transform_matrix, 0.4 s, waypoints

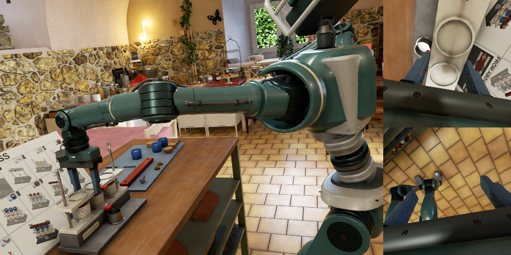R 349 -329 982, 0 0 -100, 0 -100 0, 110. L 503 556 990, 0 0 -100, 92 40 0, 58. Base. Camera -309 942 1341, 67 -70 -25, -74 -66 -13
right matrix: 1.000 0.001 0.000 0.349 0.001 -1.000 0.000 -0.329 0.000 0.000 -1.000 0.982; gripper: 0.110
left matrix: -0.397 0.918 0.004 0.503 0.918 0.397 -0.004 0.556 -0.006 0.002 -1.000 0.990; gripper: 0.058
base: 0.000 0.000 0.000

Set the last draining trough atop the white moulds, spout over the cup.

right matrix: 1.000 0.001 0.000 0.349 0.001 -1.000 0.000 -0.330 0.000 0.000 -1.000 0.982
left matrix: -0.397 0.918 0.003 0.503 0.918 0.397 -0.002 0.556 -0.003 0.002 -1.000 0.990; gripper: 0.073
